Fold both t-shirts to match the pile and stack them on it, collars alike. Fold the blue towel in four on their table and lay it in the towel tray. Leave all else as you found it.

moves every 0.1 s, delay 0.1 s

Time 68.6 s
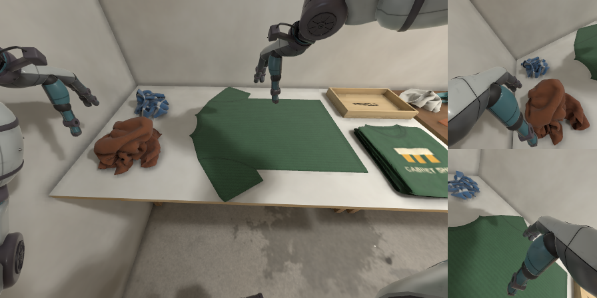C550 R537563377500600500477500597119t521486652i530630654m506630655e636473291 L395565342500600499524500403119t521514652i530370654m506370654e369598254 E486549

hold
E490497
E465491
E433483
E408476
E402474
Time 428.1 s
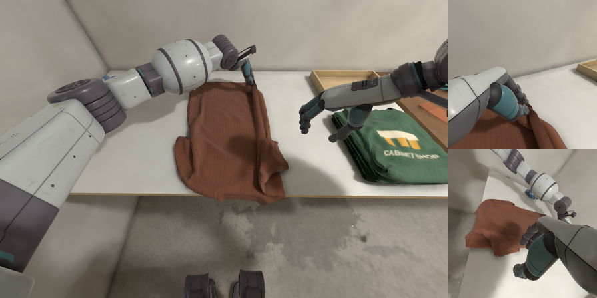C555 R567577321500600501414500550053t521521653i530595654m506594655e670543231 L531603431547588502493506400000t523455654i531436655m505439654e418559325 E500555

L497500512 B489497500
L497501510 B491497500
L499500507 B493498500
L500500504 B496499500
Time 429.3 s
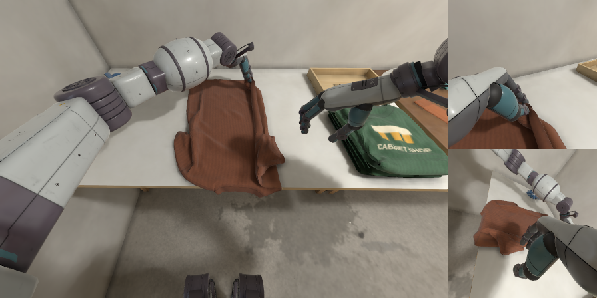C555 R567577321500600500414500550053t521521653i530595654m506594655e670543232 L530603436547588503494507400000t523455654i531436655m505439654e421558326 E500555

hold
R499500501500501500500
R498500502500502500500
R495500504500505500500
R493501506500507500500
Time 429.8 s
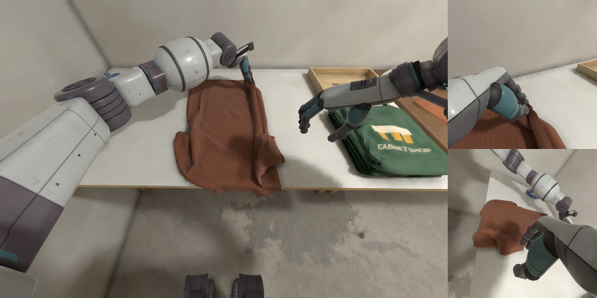C555 R566577322500600500415500553053t521521653i530595654m506594655e669545233 L530603436547588503494507400000t523455654i531436655m505439654e421558327 E500555

R492503508500510500500
R491505508500512500500
R490507508501513500500
R489508508501512500500
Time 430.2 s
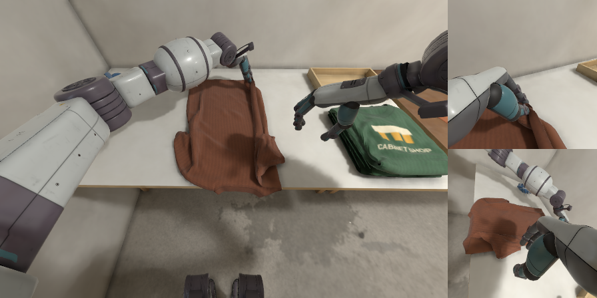C555 R563579324500600499423500564053t521521653i530595654m506594655e668548236 L530603436547588503494507400000t523455654i531436655m505439654e421558326 E500555

R490509508501512500500
R491510507500513500500
R491512506500513500500
R491514505501513500500
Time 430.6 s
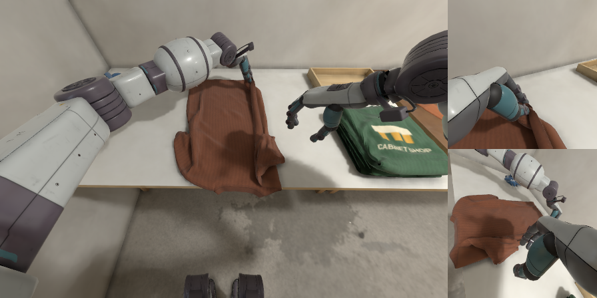C555 R559583328499600499438500579053t521521653i530595654m506594655e665556242 L530603436547588503494507400000t523455654i531436655m505439654e421558326 E500555

R491515504501513499500
R492516504501512499500
R493516504500512500500
R493518502500513500500
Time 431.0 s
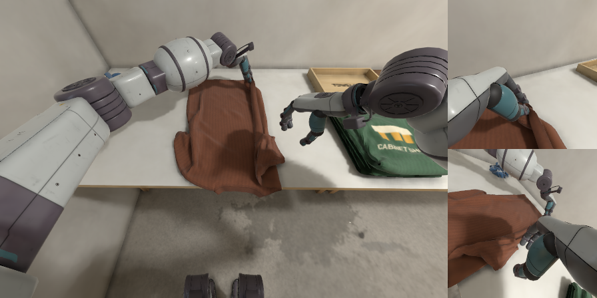C555 R555590330500600500453500588053t521521653i530595654m506594655e662563246 L530603436547588503494507400000t523455654i531436655m505439654e421558326 E500555

R493519501501513500500
R493520501501512500500
R494524500501512500500
R495528500502512500500
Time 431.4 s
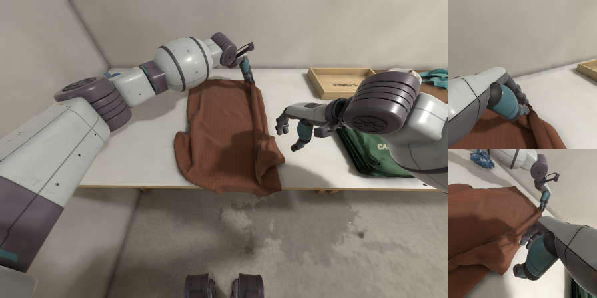C555 R553597330499600500468500595053t521521653i530595654m506594655e659569248 L530603436547588503494507400000t523455654i531436655m505439654e421558327 E500555

R496529499502510499500
R497525499501508500500
R498517499501506500500e496509499
R499511499
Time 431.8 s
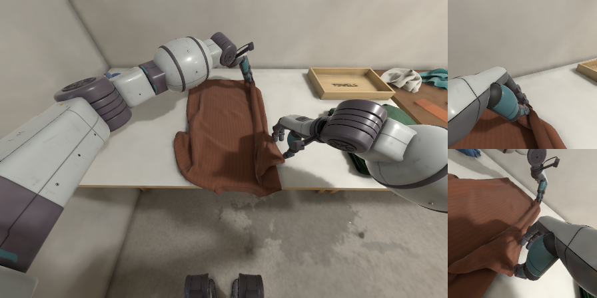C555 R551608330499600502482498598053t521521653i530595654m506594655e656577248 L530603436547588503494507400000t523455654i531436655m505439654e421558326 E500555

R499504500501501499500
hold
R499500500500500500500
R500500500
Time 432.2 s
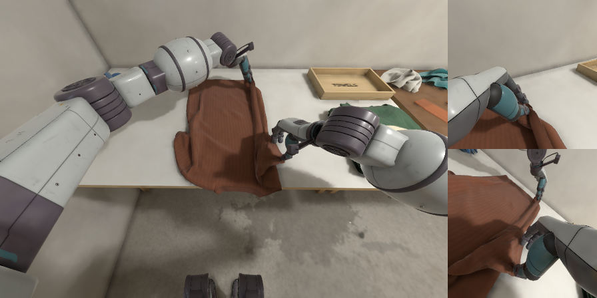C555 R551609330500600503483497599053t521521653i530595654m506594655e656578248 L530603436547588503494507400000t523455654i531436655m505439654e421558326 E500555

R500501500
R500503499
R500505499
R500507499
R500509499
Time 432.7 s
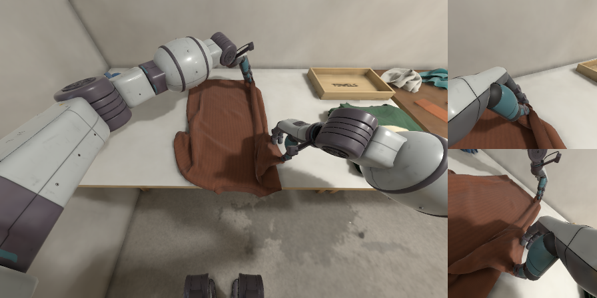C555 R551611330500600503483497599053t521521653i530595654m506594655e656578247 L530603436547588503494507400000t523455654i531436655m505439654e421558326 E500555

R500509499
R500507499
hold
hold
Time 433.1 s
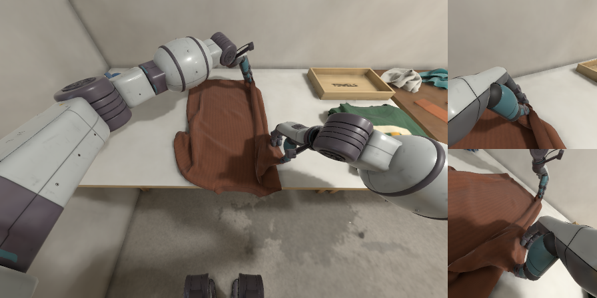C555 R551613329500600502483498599052t521522653i530595654m506594655e656579246 L530603436547588503494507400000t523455654i531436655m505439654e421558327 E500555

R500503500
Rt501499501
Rt501501501i500499501m500498500
Rt501504500i500496500m500495500
Rt501505500i500495500m500495500
Ri500494500m500495500
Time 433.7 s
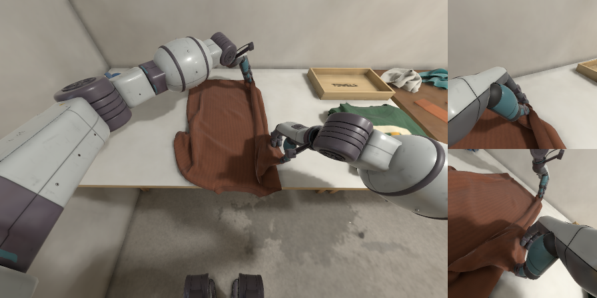C555 R551613329500600502483498599047t521524653i530592655m506590655e656579247 L530603436547588503494507400000t523455654i531436655m505439654e421558327 E500555

Ri500495500m500495500
Rt501504500i500495500m500495500
Rt501505500i500494500m500495500
Ri500494500m500495500
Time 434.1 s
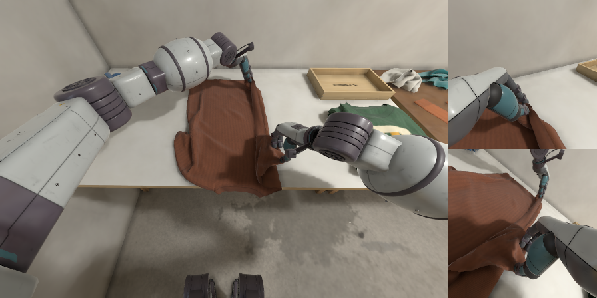C555 R551613329500600502483498599040t521525653i530587655m506585655e656579247 L530603436547588503494507400000t523455654i531436655m505439654e421558327 E500555

Rt501505500i500494500m500495500
Rt500506500i500494500m500495500
Ri500494500m500495500
Rt500506500i500494500m500495500
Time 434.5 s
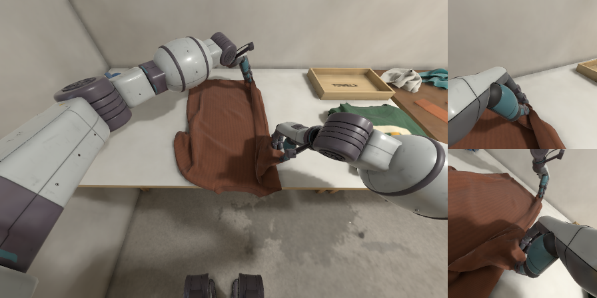C555 R551613329500600502483498599029t521530653i530579655m506578655e656579247 L530603436547588503494507400000t523455654i531436655m505439654e421558327 E500555

Rt501506500i500493500m500495500
Rt501507500i500493500m500495500
Rt501507500i500493500m500495500
Rt501507500i500492499m500495500
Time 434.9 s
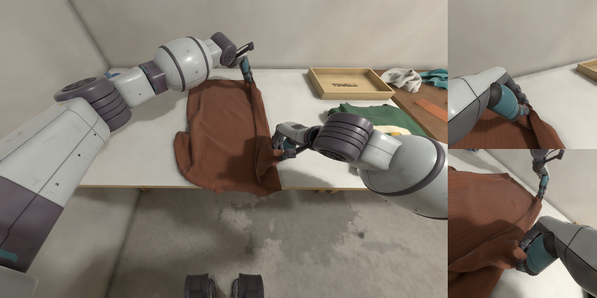C555 R551613329500600502483498599017t521535654i530572656m506572655e656579247 L530603436547588503494507400000t523455654i531436655m505439654e421558327 E500555

Rt501507500i500492499m500494500
Rt500507500i500492499m500494500
R500504501t500507499i500494499m500494499
Rt500508499i500495499m500494499
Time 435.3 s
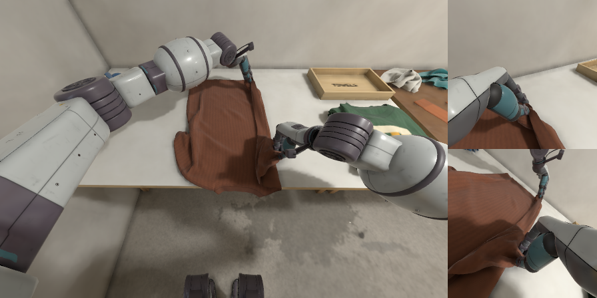C555 R551613329500600502483498599003t521541654i530564655m506564655e656579247 L530603436547588503494507400000t523455654i531436655m505439654e421558327 E500555

Rt501503499i500497499m500498500
Rt502514496i499491496m500497498
Rt504527490i499482492m501493496
Rt505537484i498475488m501489494
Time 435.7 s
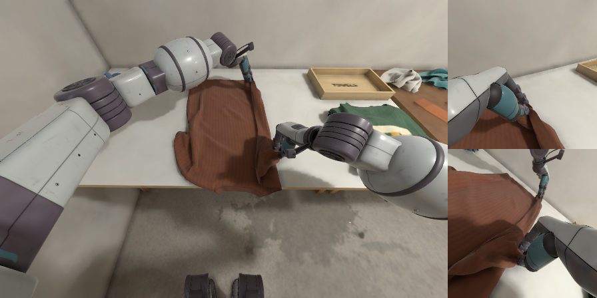C555 R551613329500600502483498599000t521544653i530563655m506562654e656579247 L530603436547588503494507400000t523455654i531436655m505439654e421558327 E500555

Rt505535485m501490495
Ri496477489
hold
Ri497476489
R501503501t505535485
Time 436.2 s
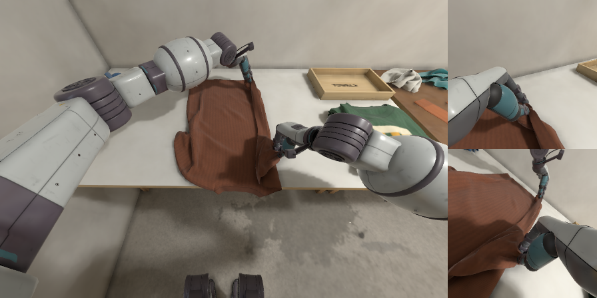C555 R551613329500600503483497599000t521546653i530562655m506561653e656579246 L530603436547588503494507400000t523455654i531436655m505439654e421558327 E500555

hold
Ri498475488m501490495
R501503501
hold
hold
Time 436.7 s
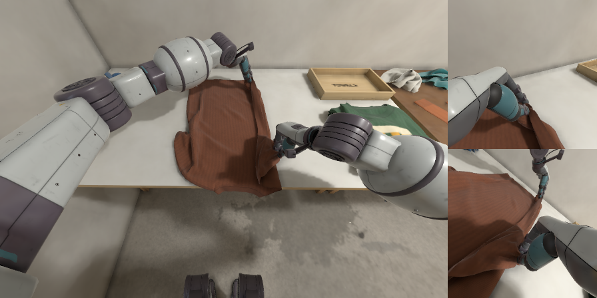C555 R551613329500600503483497599000t520545653i530562655m508561654e656579247 L530603436547588503494507400000t523455654i531436655m505439654e421558327 E500555

R500503501
hold
Rt505536484
R501503501
hold
R501503502
hold
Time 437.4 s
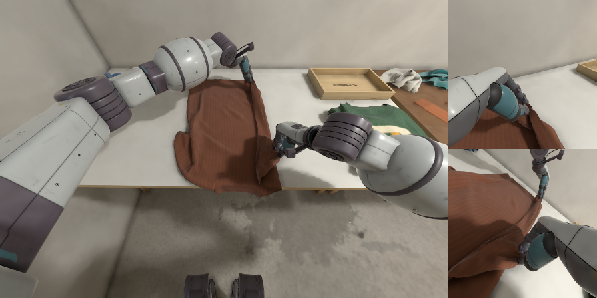C555 R551613330500600503483497599000t520545653i530562655m508561654e655580247 L530603436547588503494507400000t523455654i531436655m505439654e421558327 E500555

hold
R500503501
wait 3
R500501501
R500499502
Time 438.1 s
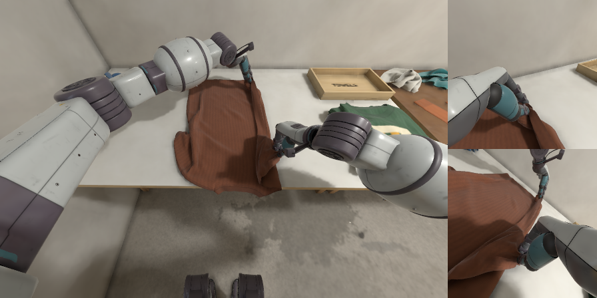C555 R551613330500600502483498599000t520545653i529562655m508561654e655580247 L530603436547588503494507400000t523455654i531436655m505439654e421558327 E500555

R499494502500499500500
R498488502500498500500
R497483503500497500500
R496482504500496500500
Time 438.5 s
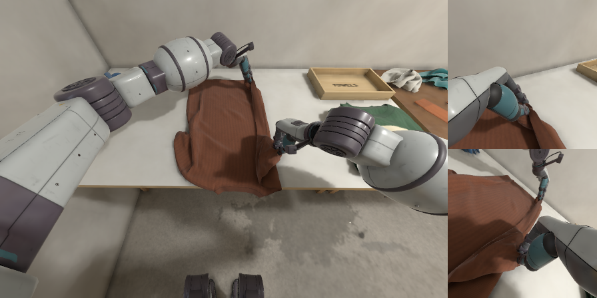C555 R550610331500600502481498598000t520545653i530562655m508561654e655579248 L530603436547588503494507400000t523455654i531436655m505439654e421558326 E500555

R495482504500495499500
R493484504499495497500
R492486504499496496500
R491488504499496495500
